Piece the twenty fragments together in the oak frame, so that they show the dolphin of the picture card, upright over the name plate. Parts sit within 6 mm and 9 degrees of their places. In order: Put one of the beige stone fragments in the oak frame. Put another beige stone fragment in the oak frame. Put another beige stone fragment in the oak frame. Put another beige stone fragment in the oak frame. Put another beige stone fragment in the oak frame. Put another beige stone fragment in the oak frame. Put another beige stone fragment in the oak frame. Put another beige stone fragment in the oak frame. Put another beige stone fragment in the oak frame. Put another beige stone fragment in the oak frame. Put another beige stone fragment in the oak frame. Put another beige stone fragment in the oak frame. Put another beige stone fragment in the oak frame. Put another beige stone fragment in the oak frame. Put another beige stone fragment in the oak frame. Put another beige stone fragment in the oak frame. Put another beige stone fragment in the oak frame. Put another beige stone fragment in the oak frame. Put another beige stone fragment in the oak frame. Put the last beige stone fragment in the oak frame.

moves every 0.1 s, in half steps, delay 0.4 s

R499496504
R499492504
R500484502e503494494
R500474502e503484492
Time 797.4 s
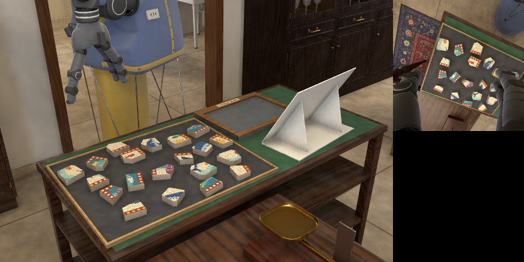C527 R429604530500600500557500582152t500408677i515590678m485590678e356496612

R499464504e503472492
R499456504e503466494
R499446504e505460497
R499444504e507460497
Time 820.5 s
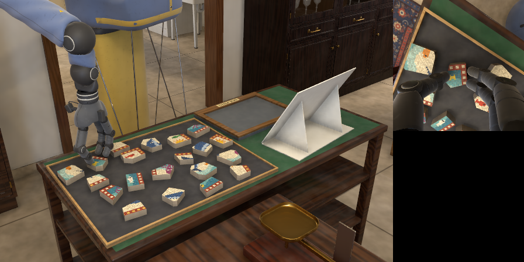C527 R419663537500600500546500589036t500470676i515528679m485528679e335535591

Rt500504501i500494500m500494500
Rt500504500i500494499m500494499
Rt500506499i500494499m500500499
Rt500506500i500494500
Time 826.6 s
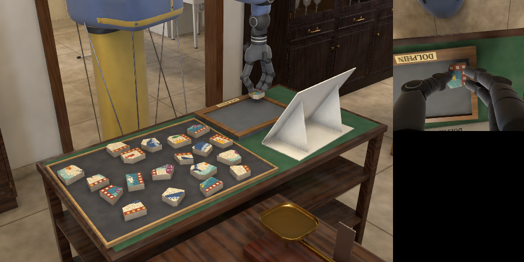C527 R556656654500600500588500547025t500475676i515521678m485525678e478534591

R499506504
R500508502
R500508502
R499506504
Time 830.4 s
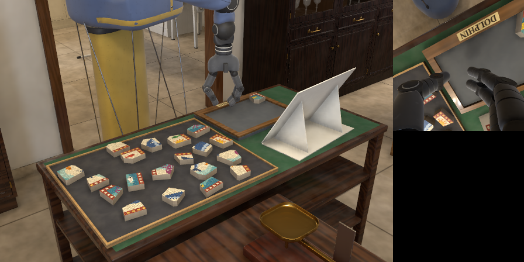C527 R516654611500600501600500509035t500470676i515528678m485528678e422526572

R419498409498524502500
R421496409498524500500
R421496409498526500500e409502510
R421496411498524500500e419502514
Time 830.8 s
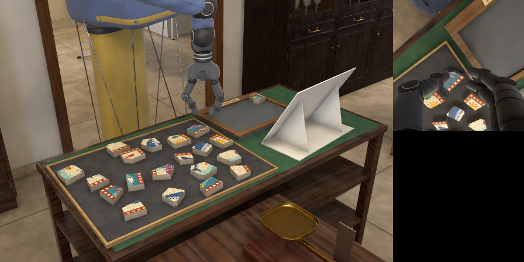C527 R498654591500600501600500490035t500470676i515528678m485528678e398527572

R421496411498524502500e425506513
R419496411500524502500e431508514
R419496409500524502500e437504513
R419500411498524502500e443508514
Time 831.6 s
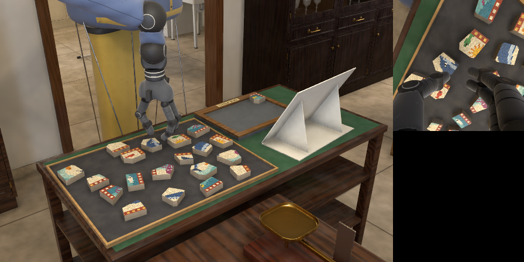C527 R461654552500600501589500455035t500470676i515528678m485528678e363529578

R421496409498524502500
R421496411498524502500
R429494420498522500500
R438492430498520500500
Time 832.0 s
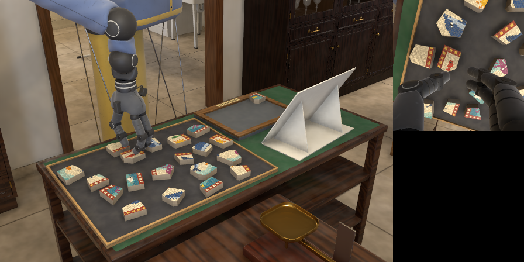C527 R443654531500600501579500439035t500470676i515528678m485528678e354531581

R451492448498514502500
R465492462498510502500
R477492476498508502500
R486494488
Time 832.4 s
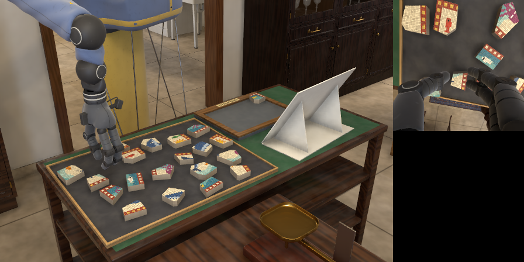C527 R426654513501600501568500426035t500470676i515528678m485528678e351532583

hold
R500496502
hold
hold
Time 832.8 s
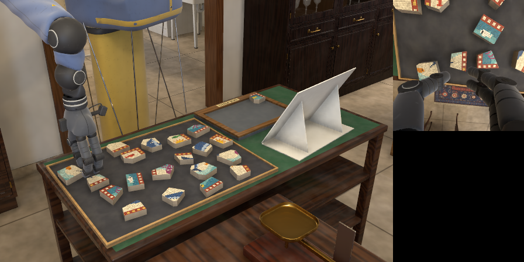C527 R419653505500600501562501422035t500470676i515528678m485528678e351532583

R505504509t500502500i500498500m500498500
R512512514t500503500
R519518521500502500500t500502500
R525520524t500503499i500497499m500498499
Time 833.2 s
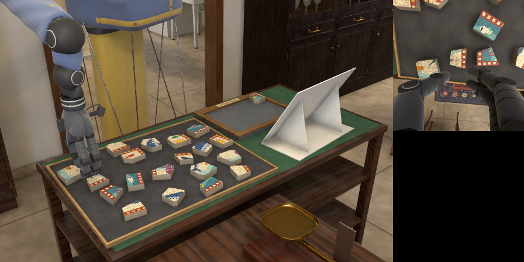C527 R418653504500600500562500422035t500470676i515528678m485528678e351532583

R523522522t500500501i500499500m500499500
R516522517t500499500
R506520511m500500501
R501516506i500501500
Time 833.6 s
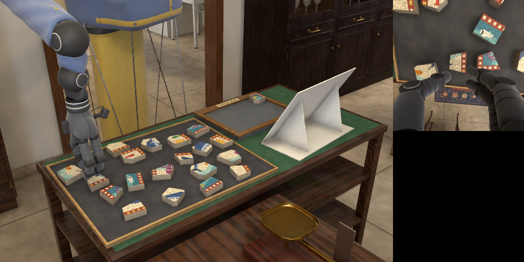C527 R422657507500600501561501421031t500473676i515526678m485526678e353533582

R500510502e515496496
R500504502e515498496
Rt500501500
hold
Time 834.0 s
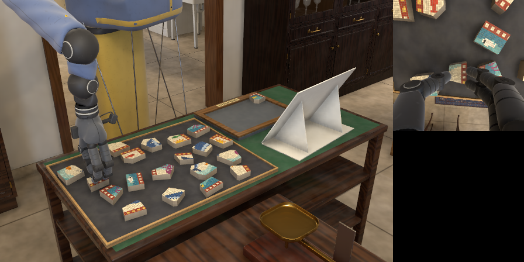C527 R425662510499600501561501421031t500472676i515525678m485526678e354534581

hold
Rt500504500i500495500m500495500
hold
Rt500504500m500495500
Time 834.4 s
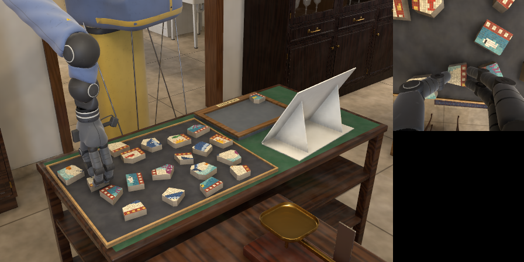C527 R425664510500600500561501421031t500473676i515526678m485526678e355533581

R499498504t500504500i500495500m500494499
Rt500499500i500495500m500494500
hold
Rt500501500i500499500m500499500
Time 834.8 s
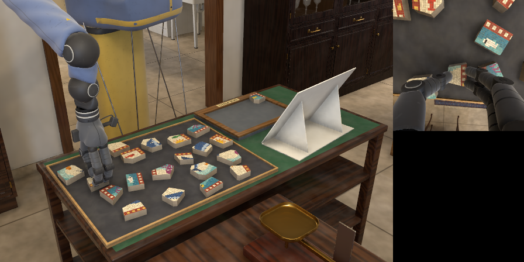C527 R425663510500600500561500421024t500476676i515522678m485522678e355533581

Rt500507498i500498499m500497498
Rt500511497i500494498m500494497
Rt500514496i500492497m500491497
hold
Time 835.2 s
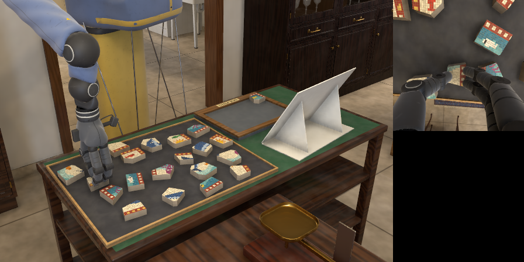C527 R425663510500600500561500421021t500476677i515519678m485521678e355533581

hold
R499484504
R501468506
R510454514498498500500
R521448523500494500500
R538456540500488500500
R554468557500482500500
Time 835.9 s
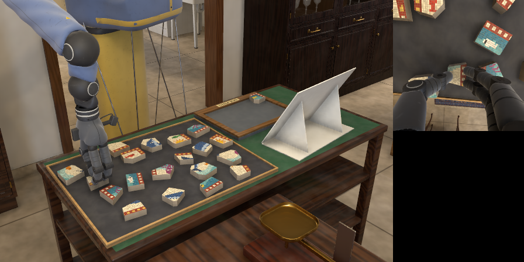C527 R425661510500600500561501421021t500476677i515519678m485521678e354533581

R570484573500478500500
R582494585502474500500e534494487
R589496591502472500500e547490485
R589494591500472500500e549492485
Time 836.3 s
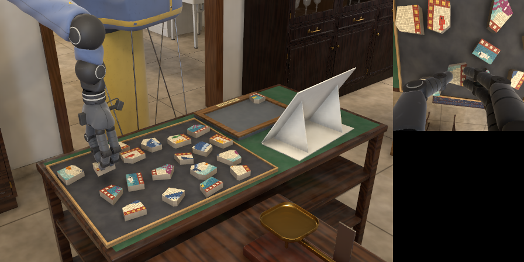C527 R433652518500600499568500427021t500476677i515519678m485521679e352532582

R587496594502472500500e549496481
R587496594502472500500e557498482
R587496592502472498500e561494483
R587496590502472498500
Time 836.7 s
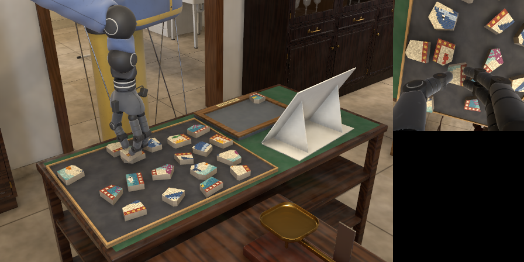C527 R452652535500600499581500442021t500476677i515519678m485521679e360530579

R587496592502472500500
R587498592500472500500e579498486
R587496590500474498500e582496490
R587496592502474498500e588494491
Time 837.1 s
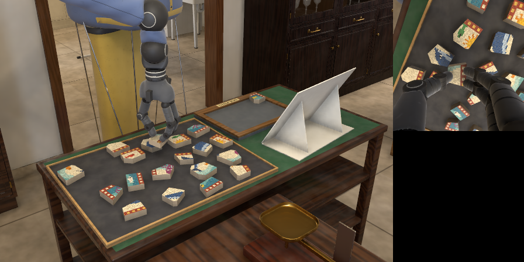C527 R472652555500600500592500461021t500476677i515519678m485521679e373528575

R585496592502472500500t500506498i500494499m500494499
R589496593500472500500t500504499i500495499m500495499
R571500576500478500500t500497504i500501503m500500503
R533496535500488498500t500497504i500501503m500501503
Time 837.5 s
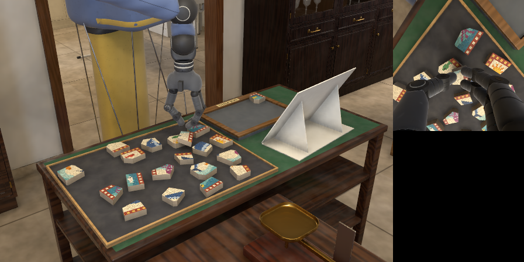C527 R492652574500600500598500480002t500488673i515512676m485513676e392528572

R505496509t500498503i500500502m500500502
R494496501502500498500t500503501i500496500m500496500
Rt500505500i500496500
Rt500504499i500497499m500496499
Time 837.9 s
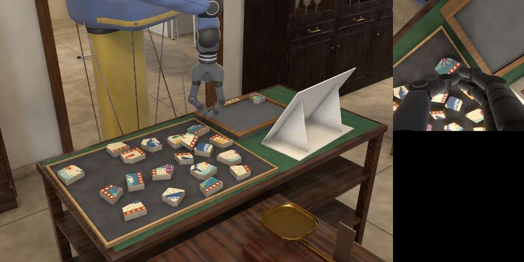C527 R507652588499600499600501496001t500488676i515511678m485511678e408527571

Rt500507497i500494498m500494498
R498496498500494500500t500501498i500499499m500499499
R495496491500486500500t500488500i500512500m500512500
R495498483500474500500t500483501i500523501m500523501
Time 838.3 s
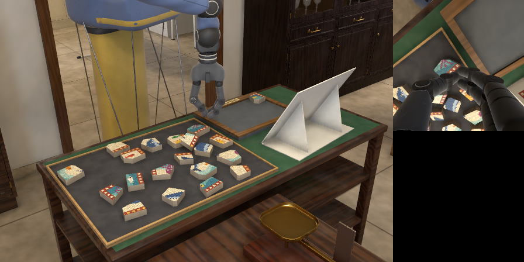C527 R506652588500600500600500496000t500491676i515507678m485507678e407528571

R494498475500462500500t500476501i500522501m500522501
R491496464500450500500i500517501m500516501
R488496458500440500500t500490500m500508500e488490500
R489496456498434500500i500504500e492488501
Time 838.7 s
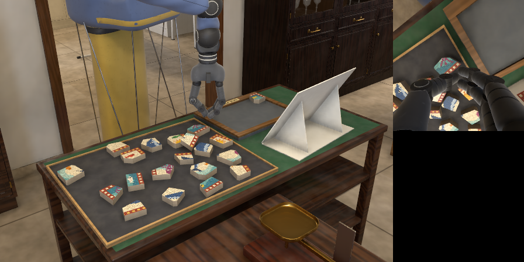C527 R506652585500600500600500508010t500483676i515516677m485516677e406527571

R489496454498434500500e492494501
R487498453500434500500e492498501
R489496454500434500500e492496501
R491494456498440500500e494492499
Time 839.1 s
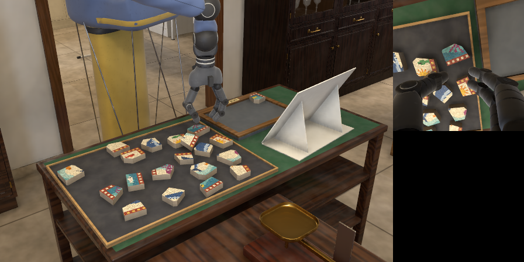C527 R503652576500600500587500549043t500466676i515532678m485531678e404525571

R490494462498446500500e496492499
R492494471500456500500
R493498481500468500500
R496496487498478500500
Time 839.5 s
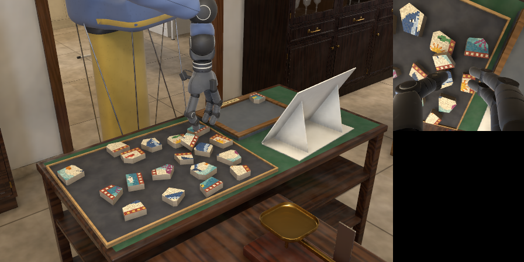C527 R501652566500600500555500584043t500466676i515532678m485532678e401524572

R497496493498486500500
hold
R500496502
R500496502500500500500
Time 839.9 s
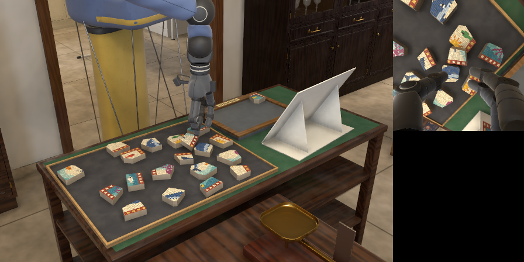C527 R499652560500600500531500595043t500466676i515532678m485532678e401522572

hold
Rt500501500i500498500m500498500
R497500504502500502500t500502500
R495504503505500505500t500501500i500499500m500499500
R491506503511502508500t500502500i500498500m500498500
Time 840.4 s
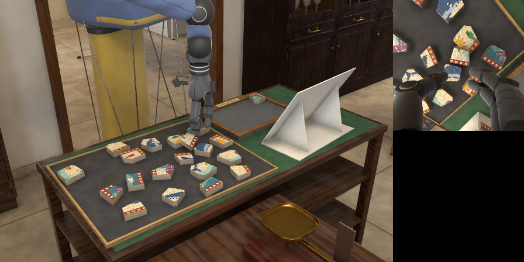C527 R499652560500600500528500596043t500466676i515532678m485532678e401522572

R488508502519502511500t500501500i500499500m500499500
R486508502522502515500
R486508502524502518500
R486510502524502518500
